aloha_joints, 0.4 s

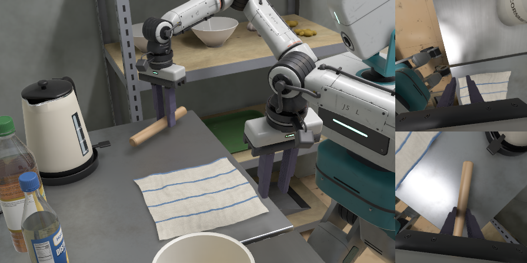R joints -7 130 3 101 -51 79 -12, 387 -439 41, 0 0 -100, 37 -93 0, 27. L joints 120 28 -91 93 125 -92 -34, 412 54 105, -4 -20 -98, 98 -22 0, 31. Torso joints 221. Base. Camera 913 643 651, -44 -76 -48, -85 52 -5
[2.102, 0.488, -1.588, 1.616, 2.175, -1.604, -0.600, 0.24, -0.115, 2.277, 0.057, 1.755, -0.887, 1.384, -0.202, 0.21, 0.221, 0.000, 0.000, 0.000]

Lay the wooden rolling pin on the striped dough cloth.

[2.102, 0.489, -1.588, 1.617, 2.175, -1.604, -0.600, 0.24, -0.175, 2.333, 0.193, 1.818, -0.841, 1.368, -0.233, 0.15, 0.221, 0.000, 0.000, 0.000]
